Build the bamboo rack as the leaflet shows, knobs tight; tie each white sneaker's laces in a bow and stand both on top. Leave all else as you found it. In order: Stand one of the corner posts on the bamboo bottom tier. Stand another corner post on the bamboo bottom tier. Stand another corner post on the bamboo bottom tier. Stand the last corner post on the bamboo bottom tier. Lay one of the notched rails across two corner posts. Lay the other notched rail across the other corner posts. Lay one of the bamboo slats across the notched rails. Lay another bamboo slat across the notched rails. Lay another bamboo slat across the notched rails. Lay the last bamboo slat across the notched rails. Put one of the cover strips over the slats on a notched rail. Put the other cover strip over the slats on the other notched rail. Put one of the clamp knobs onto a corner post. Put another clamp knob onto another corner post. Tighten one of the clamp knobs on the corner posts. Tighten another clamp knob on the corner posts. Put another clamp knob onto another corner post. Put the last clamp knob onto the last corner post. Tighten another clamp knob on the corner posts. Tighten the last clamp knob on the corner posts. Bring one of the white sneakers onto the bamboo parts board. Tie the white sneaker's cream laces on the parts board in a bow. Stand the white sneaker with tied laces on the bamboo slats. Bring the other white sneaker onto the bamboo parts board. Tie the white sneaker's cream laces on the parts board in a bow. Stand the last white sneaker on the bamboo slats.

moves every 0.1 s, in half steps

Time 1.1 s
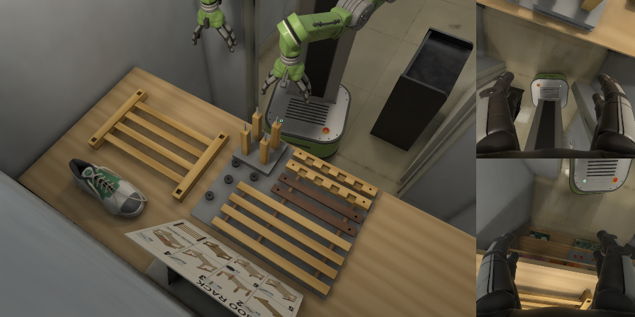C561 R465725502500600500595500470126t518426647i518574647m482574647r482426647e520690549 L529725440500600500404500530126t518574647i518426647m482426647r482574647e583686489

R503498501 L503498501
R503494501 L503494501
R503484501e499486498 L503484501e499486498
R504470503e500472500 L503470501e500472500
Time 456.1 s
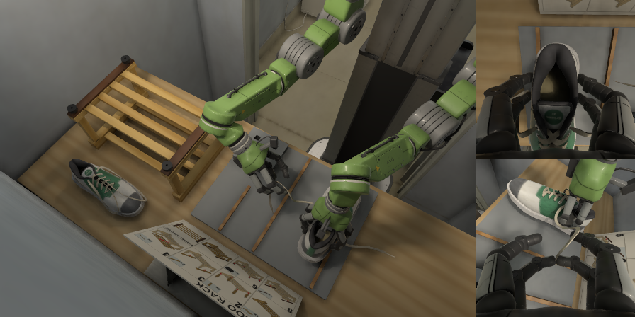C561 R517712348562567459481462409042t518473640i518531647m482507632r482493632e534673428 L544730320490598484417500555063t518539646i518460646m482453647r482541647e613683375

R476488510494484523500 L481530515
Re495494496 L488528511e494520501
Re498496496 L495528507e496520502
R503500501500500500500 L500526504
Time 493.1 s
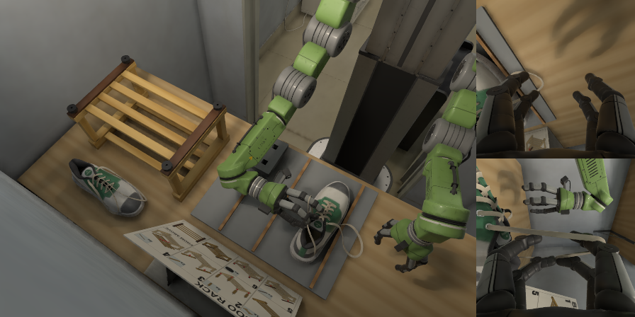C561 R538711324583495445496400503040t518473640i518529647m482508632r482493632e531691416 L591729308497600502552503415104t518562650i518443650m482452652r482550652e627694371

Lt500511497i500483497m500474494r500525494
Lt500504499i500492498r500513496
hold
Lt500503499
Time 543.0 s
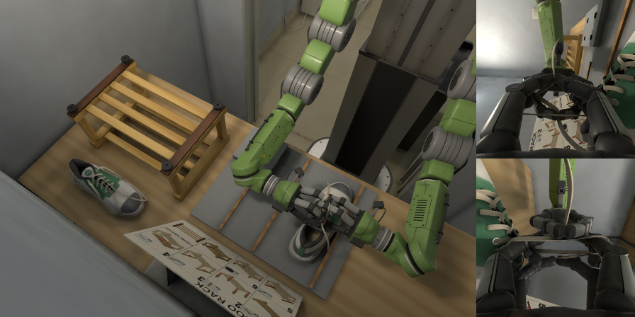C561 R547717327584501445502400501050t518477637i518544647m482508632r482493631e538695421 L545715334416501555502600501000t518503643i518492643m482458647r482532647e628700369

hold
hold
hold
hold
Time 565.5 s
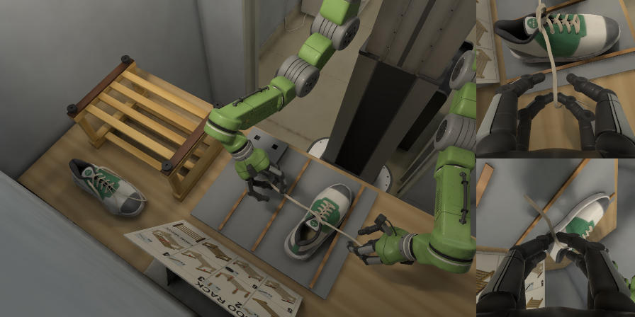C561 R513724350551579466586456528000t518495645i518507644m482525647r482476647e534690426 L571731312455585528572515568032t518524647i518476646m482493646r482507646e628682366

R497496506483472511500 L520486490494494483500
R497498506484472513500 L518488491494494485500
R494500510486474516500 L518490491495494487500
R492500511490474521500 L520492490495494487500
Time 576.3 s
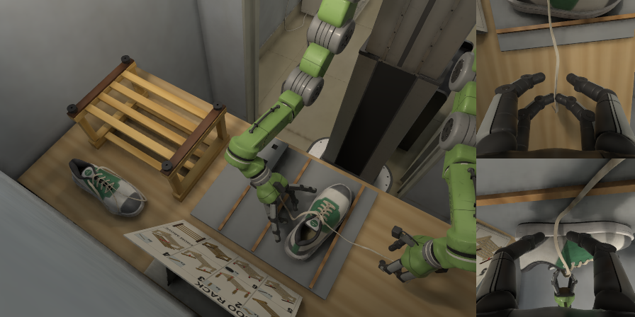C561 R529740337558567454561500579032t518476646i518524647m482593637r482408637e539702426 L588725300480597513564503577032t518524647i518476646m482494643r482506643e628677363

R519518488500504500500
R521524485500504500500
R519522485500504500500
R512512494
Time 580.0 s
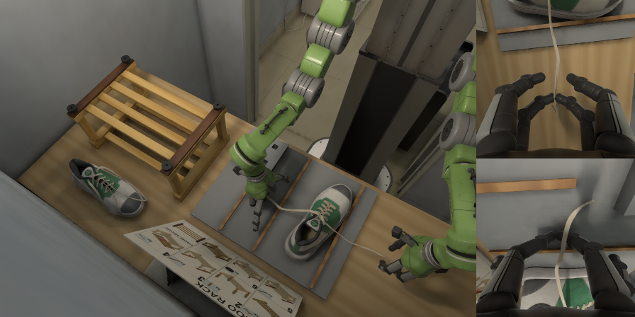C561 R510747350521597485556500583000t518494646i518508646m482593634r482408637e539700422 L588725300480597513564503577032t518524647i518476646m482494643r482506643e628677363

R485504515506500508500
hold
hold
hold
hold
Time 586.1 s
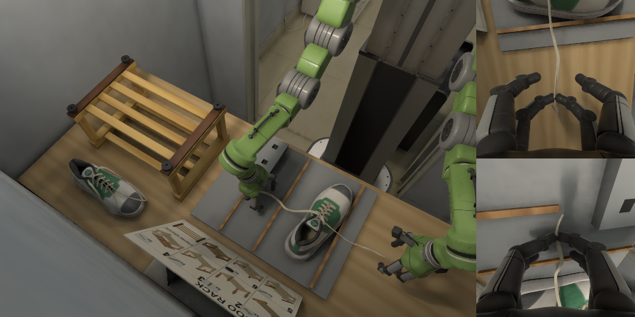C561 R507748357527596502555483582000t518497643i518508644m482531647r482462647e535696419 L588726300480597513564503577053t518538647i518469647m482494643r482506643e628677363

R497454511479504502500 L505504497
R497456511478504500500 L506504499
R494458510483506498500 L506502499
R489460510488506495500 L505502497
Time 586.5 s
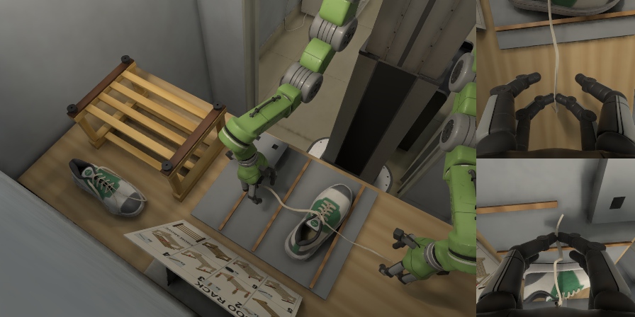C561 R506738358525596485558498581000t518497643i518508644m482531647r482462647e538697425 L589727299480597513564503577053t518538647i518469647m482494643r482506643e628677363

R486460512491504491500 L505502497
R484462513494502489500 L505502497
R487468514498502492500 L505500497
R487474514500502496500 L506500499
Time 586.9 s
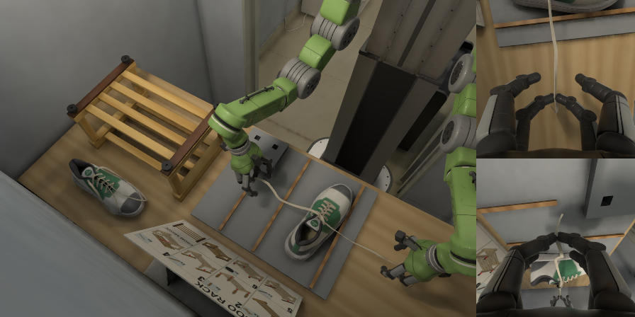C561 R503730360530593480560498580000t518497643i518508644m482531647r482462647e535693427 L590727298480597513564503577053t518538647i518469647m482494643r482506643e628678362

R490482512 L506500499
R491490509499500498500e495486503 L504500500
hold
R499498503
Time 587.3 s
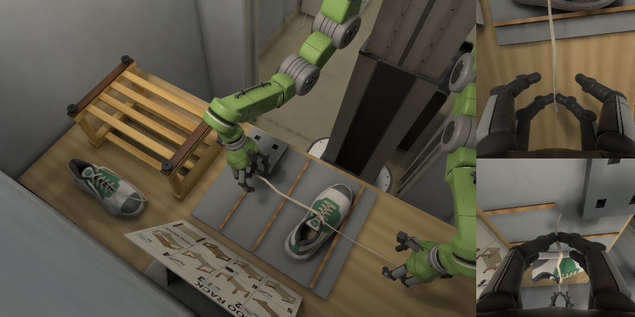C561 R501728362531593479561497580000t518497643i518508644m482531647r482462647e534690427 L591727298480597513564503577053t518538647i518469647m482494643r482506643e629677362

L501500502
hold
hold
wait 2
R497500504 L506500499
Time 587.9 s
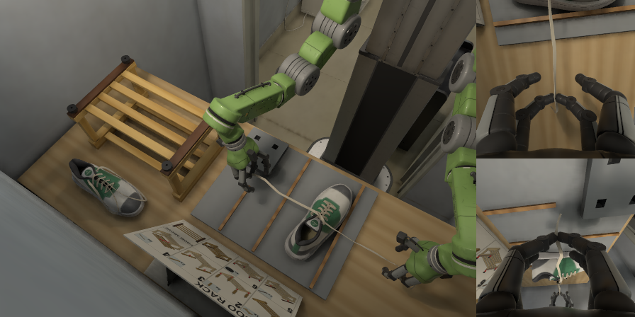C561 R501728362531593479560497580000t518497643i518508644m482531647r482462647e534690427 L591727298480597513564503577053t518538647i518469647m482494643r482506643e629677362

R493500508 L510500497
R491500509 L509502495
R491500509 L509502495
hold
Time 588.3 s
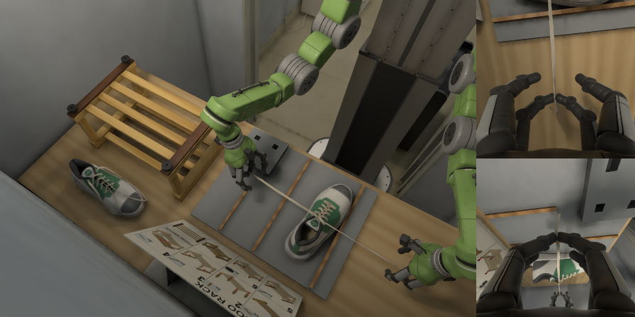C561 R499728363531593479561497580000t518497643i518508644m482531647r482462647e534690427 L593728296480597513564503577053t518538647i518469647m482494643r482506643e629677361

hold
R501498502
hold
hold
R505482497503520485500 L497486504500506504500
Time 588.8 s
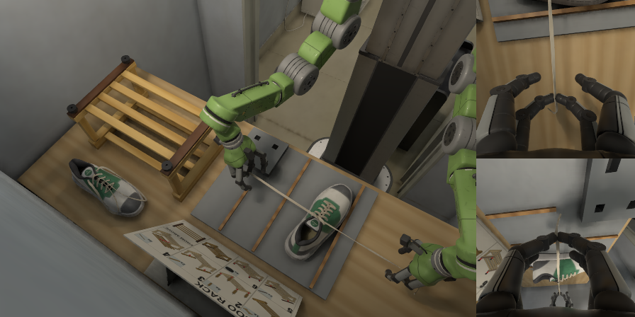C561 R499728363532592479562497579000t518497643i518508644m482531647r482462647e533690427 L593728296480597513564503577053t518538647i518469647m482494643r482506643e629677361

R512466494506540468500 L493474504501512511500
R514458493507550461500 L490468503501516515500
R513458495508552460500 L489470501501518515500
R512464498514552461500 L489466501501518515500
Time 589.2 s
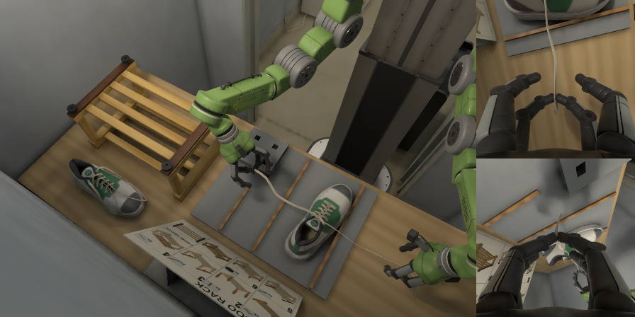C561 R502719361547583469581472551000t518497643i518508644m482531647r482462647e531683428 L590722297472594517572509569053t518538647i518469647m482494643r482506643e630675360

R511472499519550463500 L488464502502520517500
R510476502524548463500 L486462503503522519500
R506478503527548466500 L486464503500522518500
R507478505529548465500 L485464501499522516500
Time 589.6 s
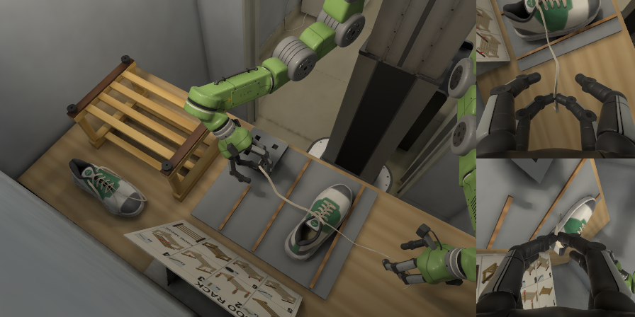C561 R504714361556575464582445513000t518497643i518508644m482531647r482462647e530677429 L587714297463590523580519557053t518538647i518469647m482494643r482506643e630670357

R509480504529548465500 L485464501499522516500
R511478503530546467500 L483464502496524513500
R513476503530546467500 L480464501493526513500
R514476502533546467500 L476466501490528512500
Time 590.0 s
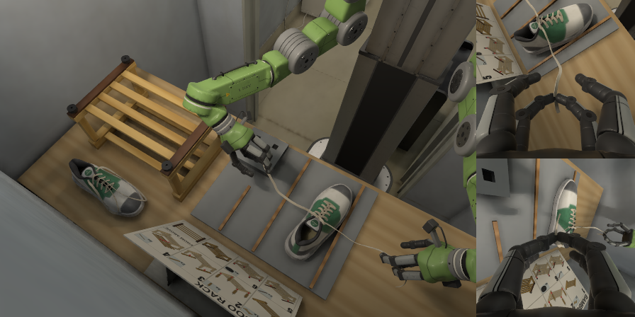C561 R506710361560569460567429478000t518497643i518508644m482531647r482462647e531671431 L583707297459587527586527543053t518538647i518469647m482494643r482506643e629666354

R516476501535544468500e504494503 L476468501488530511500
R518474500537542467500e503504501 L474470502485530510500
R520474499538542465500e503506501 L473470500485530510500
R517472498538542465500e503504501 L473468500487530509500e487478489
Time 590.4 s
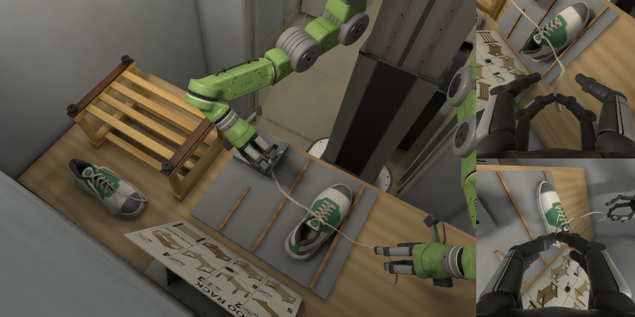C561 R509704361564565458536427442000t518497643i518508644m482531647r482462647e532671432 L578701297458587527591537520053t518538647i518469647m482494643r482506643e626664352

R520474499539542466500e503508501 L474470502487530509500e486472491
R521476498540540468500e504506500 L474470502485530510500
R524476494542540467500e506504499 L474474502484530508500
R525474492542540467500e505504497 L471476501483532506500e482486491
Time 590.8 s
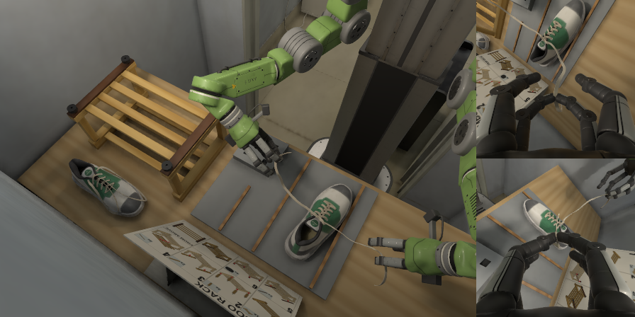C561 R514699359566561456493447416000t518497643i518508644m482531647r482462647e534672433 L571695297459587527589544492053t518538647i518469647m482494643r482506643e624660350

R525474492543540469500e506508499 L471478501483532506500e482482491
R525474492543540469500 L471482501483530506500e483490493
R526474493543538469500e505490502 L470484502483528506500e482496496
R527472491543540469500 L470486502480528506500e482494496
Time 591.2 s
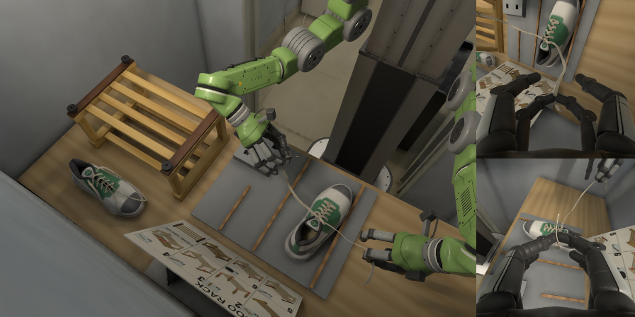C561 R519693357567559456459480411000t518497643i518508644m482531647r482462647e536671433 L564691297461589525583546467053t518538647i518469647m482494643r482506643e620657349

R527474486543540471500 L470488502480530506500
R526472480544540473500 L470486502482530505500
R525472474545540474500e501494493 L470488502481530503500e480494497
R525468469546540476500 L470488502481530503500
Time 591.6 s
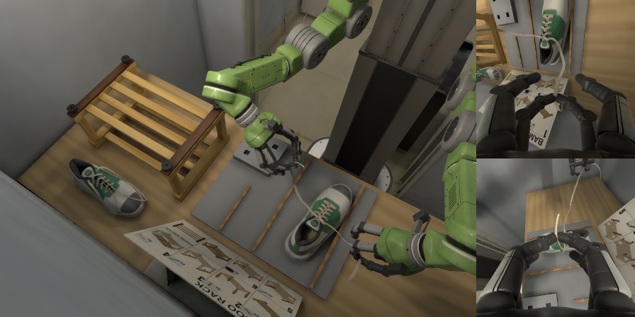C561 R524688353566560455436513424000t518497643i518508644m482531647r482462647e538668432 L559689297463590522573543447053t518538647i518469647m482494643r482506643e616656349

R527470470546540476500 L468488503481530503500
R526472468543544478500 L466488504481530503500
R523476466541548479500 L466490504483530502500
R522478464538550483500 L466490504485528501500
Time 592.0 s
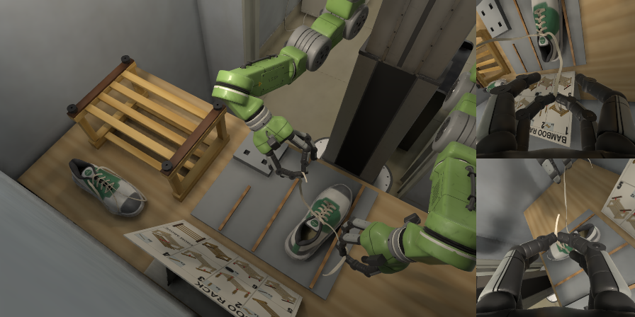C561 R528683345562564455422545457000t518497643i518508643m482531647r482462647e538666428 L551687297466592518558536427053t518538647i518469647m482494643r482506643e611656348

R521480462537552485500 L468490503485528501500
R520480460536552486500 L471492504485526501500
R519482463531548486500e503498489 L472494503485524501500e479496499
R513488477519530493500 L483496502489514501500
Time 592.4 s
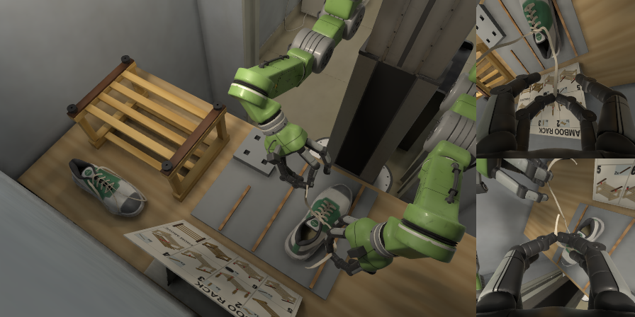C561 R532679336552570451421561503000t518497643i518508643m482531647r482462647e540665425 L544686297469594514541527413053t518538647i518469647m482494643r482506643e606655347

hold
R502496504500502500500
L504498503500500500500
hold
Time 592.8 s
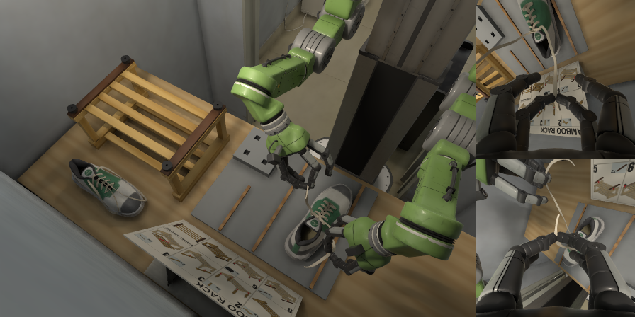C561 R533679335551571451421561506000t518497643i518508643m482531647r482462647e541665425 L544686297469594513540526412053t518538647i518469647m482494643r482506643e606655348

R502500504499500498500 L504498500499502503500
R506496512496500493500 L512498489496514513500
R511492521491500487500 L525500478492528524500
R513492529489502483500 L534506478486536530500
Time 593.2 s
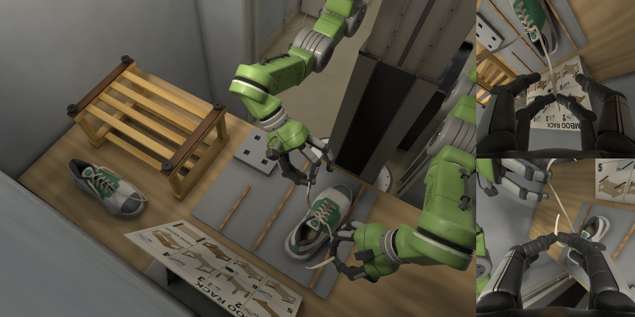C561 R534678338555565448425566504000t518497643i518508643m482531647r482462647e541667427 L547686294460590515525526407053t518538647i518469647m482494643r482506643e609658346

R515494533488502481500 L534510483483536533500
R517498536489500479500 L534512487482534534500
R517504538489498479500 L532514488479534533500
R517506534489498479500 L528512490474532532500
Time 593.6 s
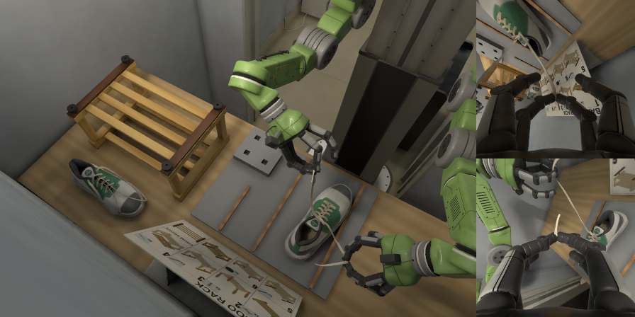C561 R538677345563552442435576498000t518497643i518508643m482531647r482462647e545672435 L553688291442580515495514401053t518538647i518469647m482494643r482506643e617668346

R521504527487498480500 L528510492472530533500
R526502516487498480500 L527508495469528532500
R530500505487496480500 L522510495469524532500
R531500495488494481500 L495514487474520532500
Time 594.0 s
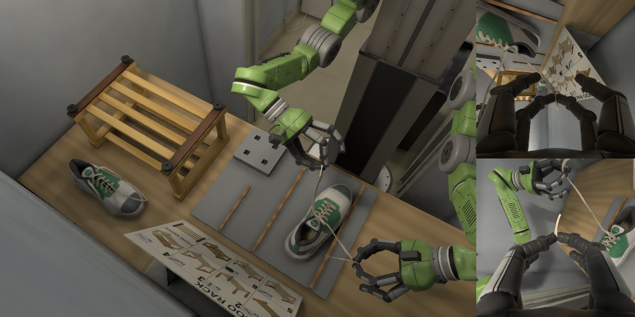C561 R542677347570538439446583490000t518497643i518508643m482531647r482462647e549676440 L557690289429570511477492403053t518538647i518469647m482494643r482506643e624678349

R533500490488494481500 L461520477478516532500
R534500483488494481500 L438522476479510533500
R534502478486494482500 L430522482481506532500
R534502478486494482500 L428522492485502528500
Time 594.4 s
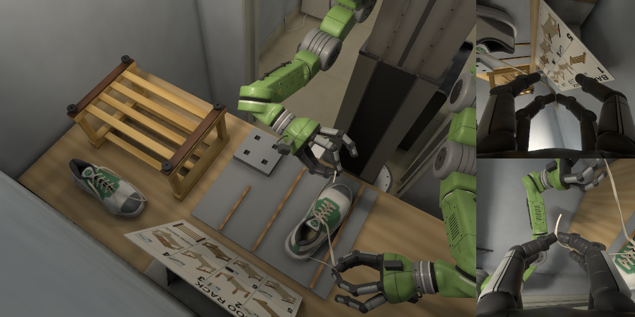C561 R550677343576523440457588480000t518497643i518508643m482531647r482462647e549679440 L546694284415552510472472408053t518538647i518469647m482494643r482506643e623684348

R535502480488494481500 L428522499490500521500
R535504480488496481500 L428526504497496515500
R534506478489496483500 L429528505500494513500
R530508480490496485500 L429532510499492512500
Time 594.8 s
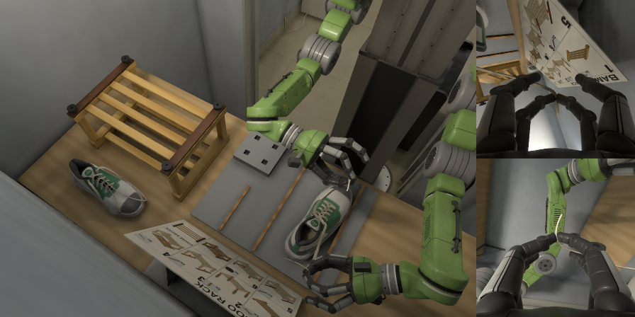C561 R558678337581507442471591470000t518497643i518508643m482531647r482462647e550682438 L529700284409541506478466409053t518538647i518469647m482494643r482506643e619687349

R527506482490496485500 L432534513499492512500
R526508484490496485500 L438532516500494509500
R525506487492496488500 L450524517500496509500
R514504493495498494500 L471514513
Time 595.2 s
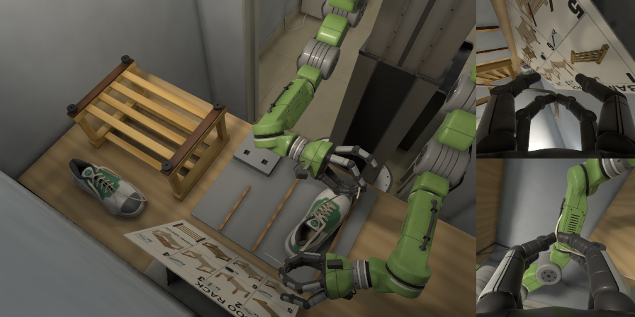C561 R563679334583496445481591464000t518497643i518508643m482531647r482462647e550684436 L517706287406535503484464408053t518538647i518469647m482494643r482506643e615689351

R506500499
L500498504500498500500
hold
hold
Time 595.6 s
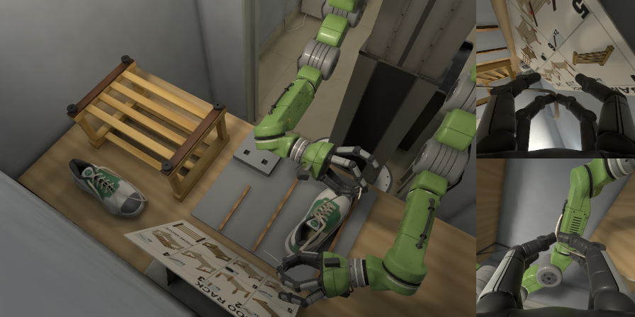C561 R563679334583495445481591463000t518497643i518508643m482531647r482462647e550684435 L516706287406534503485464408053t518538647i518469647m482494643r482506643e614690352

hold
hold
hold
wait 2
R497502506480500513500 L502486512513502507500
